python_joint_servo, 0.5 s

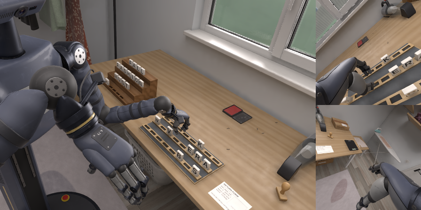R joints 102 50 -68 112 76 -98 58, 512 -203 1225, 0 0 -100, 100 0 0, 96, tips 15 -12 123, 21 106 124, 4 106 125, -13 107 122, -28 104 102. L joints 11 12 8 107 -20 -92 44, 506 419 865, 4 6 -100, -52 -85 -7, 25, tips 15 -27 124, 23 -67 125, 6 -67 125, -10 -40 66, -21 -39 60. Torso joints 721. Base. Camera 680 -490 1646, -26 78 -58, 93 36 8
right.servo_j([1.779, 0.881, -1.180, 1.961, 1.333, -1.714, 1.010])
right.gripper.move(0.096)
right.move_thumb(0.015, -0.012, 0.123)
right.move_index(0.021, 0.106, 0.124)
right.move_middle(0.004, 0.106, 0.125)
right.move_ring(-0.013, 0.107, 0.122)
right.move_little(-0.028, 0.104, 0.102)
left.servo_j([0.200, 0.218, 0.141, 1.868, -0.352, -1.607, 0.774])
left.gripper.move(0.025)
left.move_thumb(0.015, -0.027, 0.124)
left.move_index(0.023, -0.067, 0.125)
left.move_middle(0.006, -0.067, 0.125)
left.move_ring(-0.010, -0.040, 0.066)
left.move_little(-0.021, -0.039, 0.060)
torso.move(0.721)
base.move(0.000, 0.000, 0.000)

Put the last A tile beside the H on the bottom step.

right.servo_j([1.779, 0.881, -1.179, 1.960, 1.334, -1.714, 1.009])
left.servo_j([0.510, 0.216, -0.135, 1.477, -0.368, -1.594, 0.998])
left.move_thumb(0.015, -0.028, 0.124)
left.move_index(0.023, -0.066, 0.125)
left.move_middle(0.006, -0.066, 0.125)
left.move_little(-0.021, -0.039, 0.059)
